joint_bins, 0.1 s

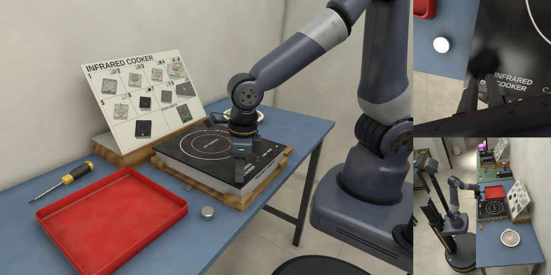R joints -45 24 102 0 53 -166, 325 264 79, 0 0 -100, 51 -86 0, 17. Torso joints 461. Base. Camera 43 746 466, 56 -69 -45, -78 -63 0

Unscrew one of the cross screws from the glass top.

128 128 128 128 128 128 52 128 128 128 128
